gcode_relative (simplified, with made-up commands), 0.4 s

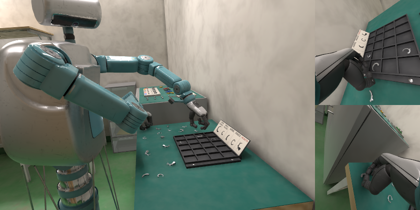R 337 227 -4, 0 0 -100, 74 68 0, 0, tips 18 38 106, 19 53 108, 6 43 74. L 591 54 34, 0 0 -100, -63 77 0, 8, tips 18 -30 107, 18 -64 108, 7 -44 71. Base. Camera 338 -770 372, 7 97 -23, 99 -10 -8

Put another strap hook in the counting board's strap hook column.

T1 G91 G1 X0.1 Y-0.1 Z4.4
T1 M100 (thumb) -0.1 1.1 -0.4
T1 M100 (index) 0.7 -1.0 -0.4
T1 M100 (middle) 0.1 0.1 -3.7
T2 G91 G1 X-12.9 Y77.2 Z4.8 A0.1 B0.0 C-14.4 S9.6
T2 M100 (middle) 0.0 -0.5 1.2
